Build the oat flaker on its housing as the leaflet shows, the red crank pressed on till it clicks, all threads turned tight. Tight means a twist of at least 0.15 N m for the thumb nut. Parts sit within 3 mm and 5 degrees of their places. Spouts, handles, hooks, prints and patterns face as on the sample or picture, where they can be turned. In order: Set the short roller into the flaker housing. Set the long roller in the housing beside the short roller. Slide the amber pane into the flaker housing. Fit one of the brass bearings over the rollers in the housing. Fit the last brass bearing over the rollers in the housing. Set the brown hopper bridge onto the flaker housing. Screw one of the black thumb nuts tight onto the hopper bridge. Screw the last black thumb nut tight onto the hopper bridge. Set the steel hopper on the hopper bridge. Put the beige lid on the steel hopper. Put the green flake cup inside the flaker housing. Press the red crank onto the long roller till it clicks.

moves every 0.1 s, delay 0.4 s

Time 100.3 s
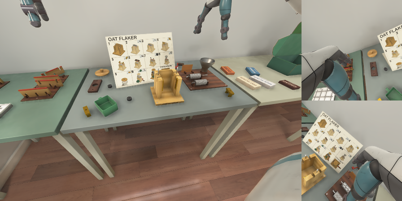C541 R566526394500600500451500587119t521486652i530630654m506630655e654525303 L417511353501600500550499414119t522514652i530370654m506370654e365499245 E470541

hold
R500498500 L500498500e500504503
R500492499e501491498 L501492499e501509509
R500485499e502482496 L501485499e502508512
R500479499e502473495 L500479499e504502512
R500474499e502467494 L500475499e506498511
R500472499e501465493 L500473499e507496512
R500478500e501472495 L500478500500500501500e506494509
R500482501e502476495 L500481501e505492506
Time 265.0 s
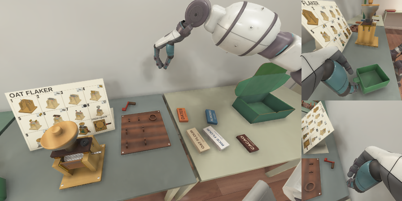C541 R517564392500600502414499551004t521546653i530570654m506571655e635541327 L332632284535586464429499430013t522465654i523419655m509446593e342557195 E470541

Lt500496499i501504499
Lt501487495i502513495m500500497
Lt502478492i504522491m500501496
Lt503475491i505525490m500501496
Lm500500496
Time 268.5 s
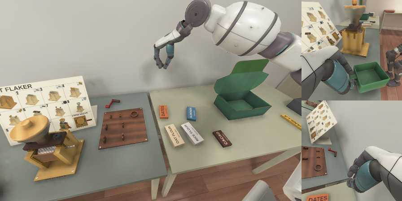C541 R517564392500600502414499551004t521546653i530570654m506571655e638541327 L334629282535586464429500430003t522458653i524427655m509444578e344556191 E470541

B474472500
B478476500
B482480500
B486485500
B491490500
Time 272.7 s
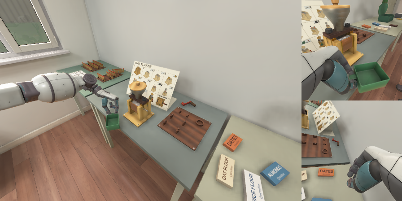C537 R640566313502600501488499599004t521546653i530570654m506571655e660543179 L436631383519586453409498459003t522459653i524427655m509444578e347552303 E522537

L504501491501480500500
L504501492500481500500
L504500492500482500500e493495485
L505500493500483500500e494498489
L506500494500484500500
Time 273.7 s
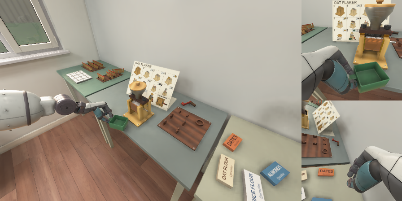C537 R639565313502600501488499599004t521546653i530570654m506571655e660543180 L436631373548587489481498402003t522459653i524427655m509444578e331541276 E522537

L510500492500478500500
L511500492500476500500
L514500491500473501500
L517501489500468501500
L519502489500466501500
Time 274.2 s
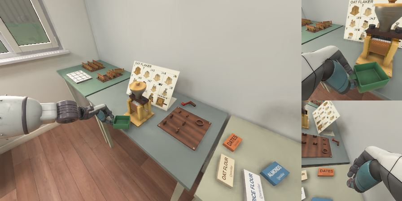C537 R639565313502600501488499599004t521546653i530570654m506571655e660543180 L441632370550587504512498401003t522459653i524427655m509444578e331543276 E522537

L519505492500469501500e532519557
L516507496500477501500
L511506501500487501500
L506507502
L503503502499498501500
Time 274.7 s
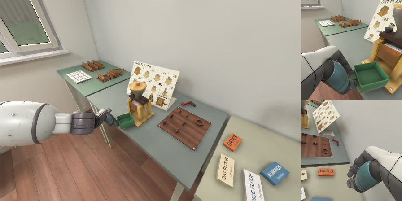C537 R639565313502600501488499599004t521546653i530570654m506571655e660543180 L448632365540587529561498421003t522459653i524427655m509444578e341550296 E522537

L501501500
hold
hold
L498500503501502501500
L496499506502503501500
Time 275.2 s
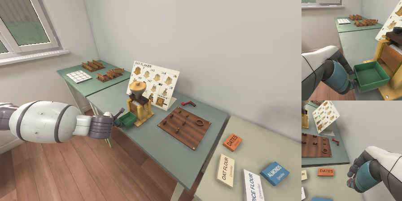C537 R639566313502600501488499599004t521546653i530570654m506571655e660543180 L452634366534587536574499433003t522459653i524427655m509444578e348553305 E522537

L496499507502504501500
L498500507501504500500
L500500505500503500500
L502500504
L502499504
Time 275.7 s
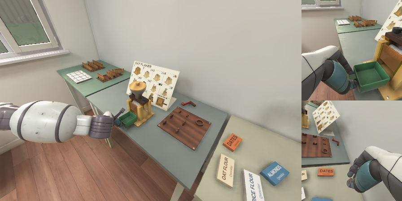C537 R639566313502600501488499599004t521546653i530570654m506571655e660543180 L451634367534587536572501431003t522459653i524427655m509444578e347553304 E522537

L501500504
L502500503501498500500
L506500501501496500500
L509500500500494500500
L510500500500494500500
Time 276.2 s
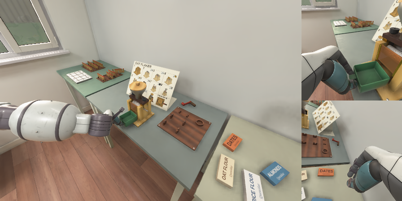C537 R639566313502600501488499599004t521546653i530570654m506571655e660543180 L451634370535587535570501428003t522459653i524427655m509444578e347553304 E522537

L507500500500496500500
hold
hold
hold
L504500504
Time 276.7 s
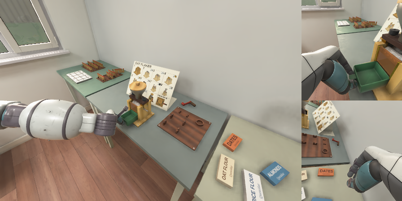C537 R639566313502600501488499599004t521546653i530570654m506571655e660543180 L455634370532586539575502434003t522459653i524427655m509444578e352555310 E522537

L508500508
L514500515e514499516
L518500520e517501519
L521500523e519504520
L521501523e521505520
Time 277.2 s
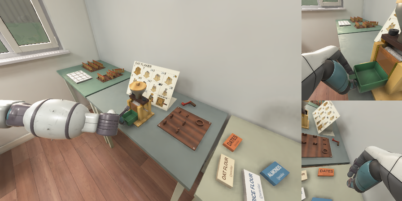C537 R640566313502600501488499599004t521546653i530570654m506571655e660543180 L456634372532586539576502435003t522459653i524427655m509444578e354556312 E522537

L519501521
L515501517
L510500511
L505500506
L502500502
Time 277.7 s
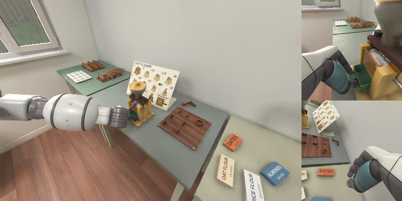C537 R639566313502600501488499599004t521546653i530570654m506571655e660543180 L466635382532587539576501435003t522459653i524427655m509444578e364557322 E522537

hold
hold
hold
Lt503488497i502513496
Lt501500500i500501500
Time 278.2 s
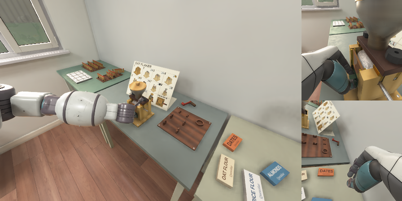C537 R639566313502600501488499599004t521546653i530570654m506571655e660543180 L470635387532587539576502435003t522459653i524427655m509444578e367558324 E522537

Lt500501500i500499500
hold
Li500500499
Lt500501500i500499500
Lt500504500i499495500m500500501
Lt500505500i499494500m500500502
Lt500503500m500501508
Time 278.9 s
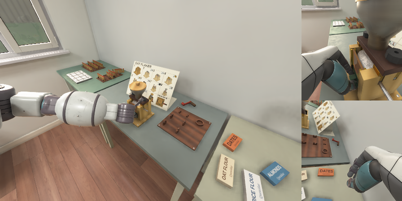C537 R639566313502600501488499599004t521546653i530570654m506571655e660543180 L470635387532587539576502434006t522461653i524424655m509444578e366558324 E522537

Li500499500m500503508
Lm500501509
Lm500500506
Lm500498504
Lm500500503
Lm500500502
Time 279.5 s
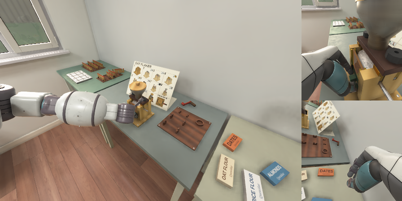C537 R639566313502600501488499599004t521546653i530570654m506571655e660543180 L470635387532587539576502435012t522465653i523419655m509447586e367558324 E522537

L498499499
L495495495
L491488490
L488479485499502501500
L489479487
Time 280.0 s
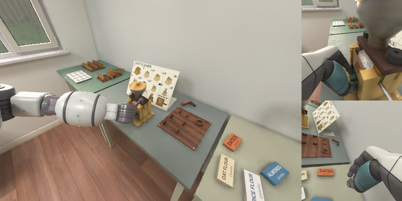C537 R639566313502600501488499599004t521546653i530570654m506571655e660543180 L470635386532587539576502434012t522465653i523419655m509446592e366558324 E522537

L494488493
L499498499e497495499
hold
hold
hold
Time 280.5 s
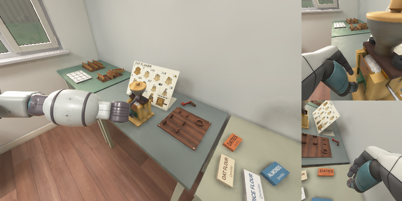C537 R640565313502600501488499599004t521546653i530570654m506571655e660543180 L465627381532587538574502433012t522465653i523419655m509446593e360555319 E522537

Lt500501500i500497500m500500501
Lt499511502i500485502m499498511
Lt499528502i501471502m498483540
Lt500540500i504465500m496447557
Lt501536497i503471498m498431545
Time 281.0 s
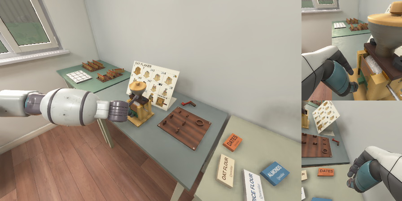C537 R639566313502600501488499599004t521546653i530570654m506571655e660543180 L465627381532587537574502433012t522465653i523419655m509446593e360554319 E522537

Li505480496m499450517
Lm501472502
Li503496499
Lm500494500
hold
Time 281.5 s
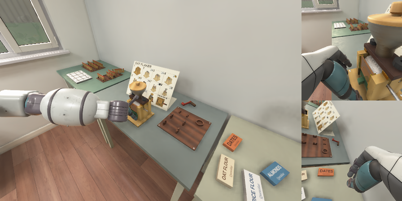C537 R639566313502600501488499599004t521546653i530570654m506571655e660543180 L465627381532587537574502433107t521509653i526376655m505387655e360554319 E522537

L500497500500501500500t500492502i500503501m500502500
L501490499499503500500t500489502i500507501m500506500
L501479497499506501500t500487501i500510501m500509500
L501464496499509502500t500489500i500510500m500510500
L501453495498512502500t499491500i500509500m500510500
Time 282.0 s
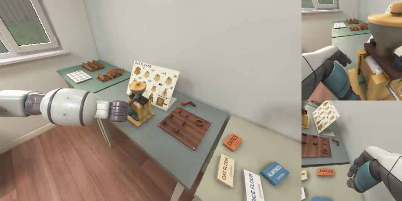C537 R639566313502600501488499599004t521546653i530570654m506571655e660543180 L465627381532587537574502433119t522513652i530371654m506370655e360554319 E522537

L502447494497514502500t499491500i500510500m500511500e484480483
L502445493497515503500t500490500i500509500m500511500e486478484
L502444494498515503500t500490500i500509500m500511500
L503445494498515503500t500491500i500509500m500510500
L504447494497515503500t500492500i500510500m500510500
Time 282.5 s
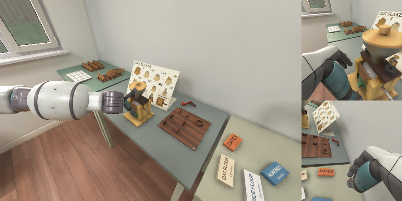C537 R639566313502600501488499599004t521546653i530570654m506571655e660543180 L466610379535589530563502422089t521495654i530387655m506384655e353547312 E522537

L509451496498514503500t500492500i500510500m500511500
L519461498498514503500t500501499i500501499m500501499
L532474501498515504500t501492499i500506499m500504499
L544488504499515504500t500500499i500504500m500503500e528489531
L553496506499515503500t500497500e533489535
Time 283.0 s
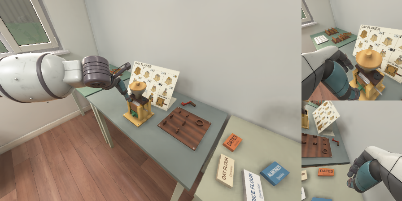C537 R640566313502600501488499599004t521546653i530570654m506571655e660543180 L468581375535592516539501408058t521481654i530403655m506402655e349540307 E522537

L556499506499514503500t500495500i500503500m500501500e539491537
L556500506500514504500t500501501i500500499e540494536
L556500506500515504500t500501500i500499500m500501500e543494534
L556500506500515503500t500501500e544496531
L556499506501514503500e544493528
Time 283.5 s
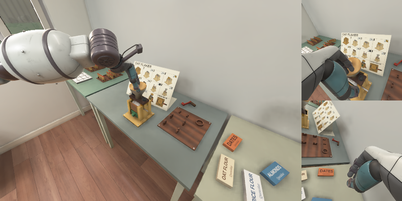C537 R639566313502600501488500599004t521546653i530570654m506571655e660543180 L488572375532595504513500401048t522476653i530409655m506408654e364534323 E522537

L555501506501514503500
L554503508501514503500
L550510512501514503500
L545518518501515503500e537504516
L538526524501515503500e532508513
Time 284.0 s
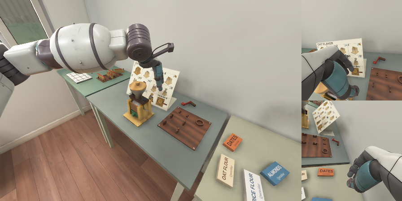C537 R639566313502600501488499599004t521546653i530570654m506571655e660543180 L518572378524597497486500401047t522475653i530408655m506408654e389531339 E522537

L534532528502514502500e532514512
L532536530502514502500e532517511
L533535531503514502500e534517510
L532535531503514503500e536516509
L532537530503514503500e538518508
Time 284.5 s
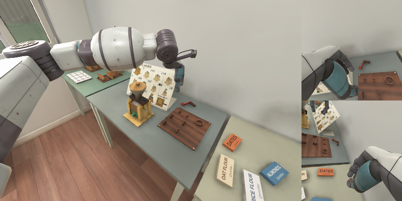C537 R640566313502600501488499599004t521546653i530570654m506571655e660543180 L542581386516598492459499409046t522475653i530408655m506408654e410534348 E522537

L532535530503514502500e538518506
L532537530503514502500e540520504
L532536530504514502500e543521503
L532537530504514502500e546522501
L531537530504514502500e549524498
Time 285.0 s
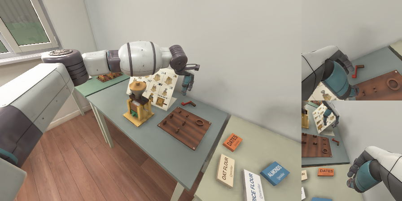C537 R639565313502600501488499599004t521546653i530570654m506571655e660542180 L560599401508599492437499423046t522475653i530408655m506408654e430542353 E522537

L531535530504514502500e552525494
L528535526504513501500e551525492
L521536520503509501500e542523490
L513530514503506500500
L505522508
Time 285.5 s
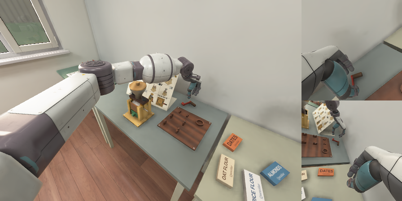C537 R639566313502600501488499599004t521546653i530570654m506571655e660543180 L577618417502600495418499442046t522475653i530408655m506409654e457554352 E522537

L500513504
hold
L499502500
hold
hold
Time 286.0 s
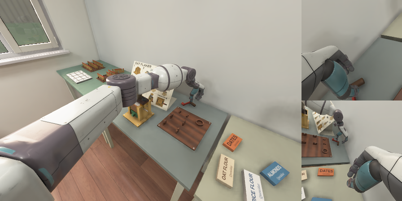C537 R639566313502600501488499599004t521546653i530570654m506571655e660543180 L586632424500600499411500454046t522475653i530408655m506409654e471563348 E522537

L500502500t500498500i500503500m500502500
L499505500t500495500i500506500m500505500
L499511499i500506500
L500515499500501501500t500496500i500506500m500505500
L500517499t500497500i500506500m500505500
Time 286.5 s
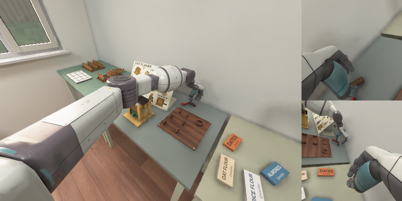C537 R639566313502600501488499599004t521546653i530570654m506571655e660543180 L586633424500600499412500453046t522475653i530409655m506409654e471563348 E522537

L501516500500500500500t500497500i500506500m500505500
L500511500t500496500i500506500m500505500
L500506500t500496500i500506500m500505500
Lt499496500i500506500m500505500
Lt499496500i500506500m500505500
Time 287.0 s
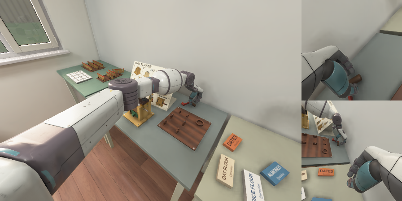C537 R639566313502600501488499599004t521546653i530570654m506571655e660543180 L585640424500600499411499454031t522469653i530418655m506416654e473567347 E522537

Lt500496500m500505500
Lt500501500i500501499m500505500
Lt500496499i500505498m500501499
Lt501488497i500509497m500502498
Lt502480495i500513496m500504498
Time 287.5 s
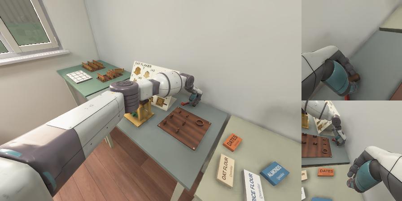C537 R639566313502600501488499599004t521546653i530570654m506571655e660543180 L586642424500600499411500454019t521465653i530426655m506424654e473568347 E522537

Lt502479494i500514496m500505498
L500500500
L500495500i499514495
L499489499
L494482495499499501500e488485506
L488478488498498503500
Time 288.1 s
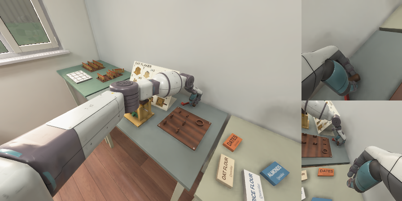C537 R639566313502600501488499599004t521546653i530570654m506571655e660543180 L586642424500600499411500454016t521463653i531428655m506426654e473568347 E522537

L479478478497496505500
L470483468496495507500
L465485464494494509500e458477507
L463485462493493509500e463476506
L463486461493493509500e465478504
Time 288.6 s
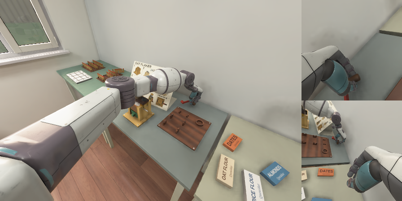C537 R639566313502600501488499599004t521546653i530570654m506571655e660543180 L582635421497600498412496452016t521463653i530428655m506425654e463561350 E522537

L462487462493493509500e467482502
L459491465492493510500e469485500
L456495468492493509500e469488499
L454500472492494509500e469492498
L451504475492494509500e469495497
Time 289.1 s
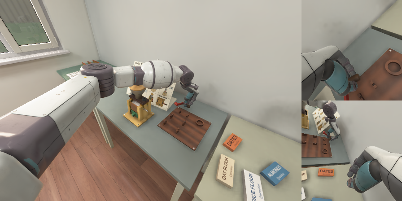C537 R639566313502600501488499599004t521546653i530570654m506571655e660543180 L562627401483598488421480443016t521463653i530428655m506425654e442550353 E522537

L450506477491493509500e467497495
L452505479491493508500e468497494
L457505486493495506500e471498494
L464504493495496505500
L476502501
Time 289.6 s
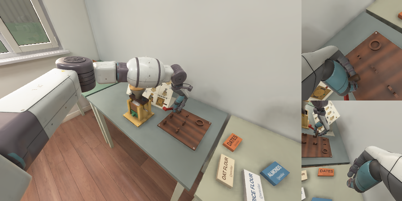C537 R639566313502600501488499599004t521546653i530570654m506571655e660542180 L537626385471592474433461437016t521463653i530428655m506425654e424545352 E522537

L487500505
L495500504499500501500
hold
hold
hold
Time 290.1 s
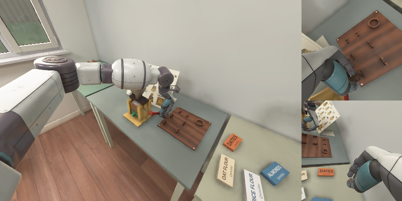C537 R640565313502600501488499599004t521546653i530570654m506571655e660543180 L519627380466587464441450436016t521463653i530428655m506425654e413545349 E522537

L499500503501497500500
L498500506503494500500
L497500506503495500500
L496500504
L496500503
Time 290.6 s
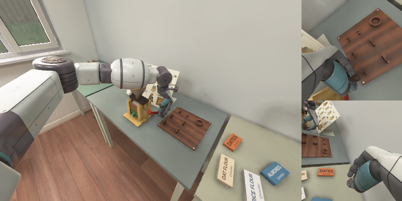C537 R639566313502600501488499599004t521546653i530570654m506571655e660543180 L518627381466586463442450436016t521463653i530428655m506425654e413545349 E522537

L496500504
L494500505
L493500506
L493500506
L495500505
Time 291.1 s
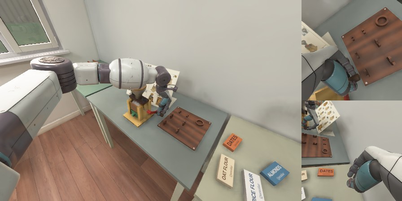C537 R639566313502600501488499599004t521546653i530570654m506571655e660543180 L516628383468588464445452432016t521463653i530428655m506426654e411545349 E522537

L497500503
hold
hold
hold
R493503502501499500500
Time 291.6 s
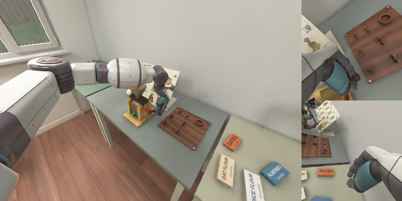C537 R639566313502600501488499599004t521546653i530570654m506571655e660543180 L513628386468588464445452432016t521463653i530428655m506426654e410546348 E522537

R485507505502497500500
R472512510504495501500
R462516514506494502500
R455520515507493502500
R453521516507492502500
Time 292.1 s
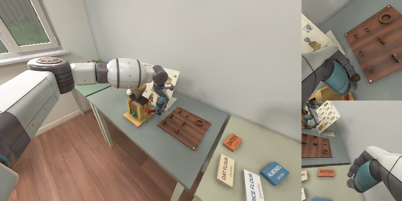C537 R637567314502600502487498599004t521546653i530570654m506571655e660543180 L513628386468588464445452432016t521463653i530428655m506426654e410546349 E522537

R452521516507492502500e501507513
R452521517507492503500 Le500497500
R453521516507492503500
R452522516507492503500
R452522516508492504500
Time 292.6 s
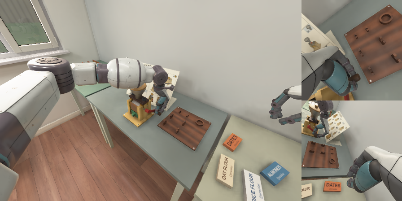C537 R614577323498599514474486596004t521546653i530570654m506571655e661547186 L513628386468588464445452432016t521463653i530428655m506426654e410546349 E522537

R453521517508492504500
R453522517507492504500
R453522517507492504500e495518529
R453522517507492504500e494519529
R453521517506492504500e492522531
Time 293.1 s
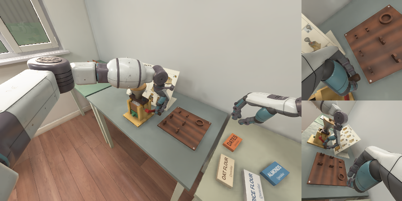C537 R588588332490596526462473588004t521546653i530570654m506571655e660555198 L513628386468587464445452432016t521463653i530428655m506426654e410545349 E522537

R453522517506492504500e490525531
R454522517506492505500e488527531
R453522517506492505500e486528531
R453522517506492505500e484529531
R453521517507492505500e482528530 L500499501500500499500
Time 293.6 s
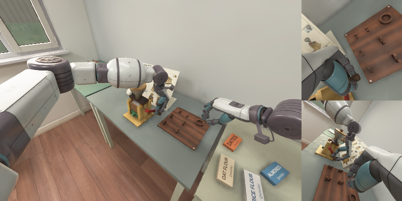C537 R562600342480592534451460578004t521546653i530570654m506571655e656566215 L513628386468588464445452432016t521463653i530428655m506426654e410545349 E522537

R453523517506492505500e480528530
R454522517506492505500e478526531
R454522518505493505500e477524532
R454519520505494505500
R455515523504495504500 L500500500
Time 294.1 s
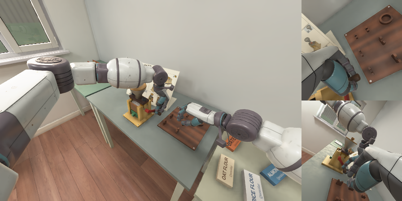C537 R537612352466586539444448565004t521546653i530570654m506571655e648581232 L513628386469588464445452432016t521463653i530428655m506426654e409545348 E522537

R458510527502496503500
R462504529
R470501525
R478501519501500500500
R487500513
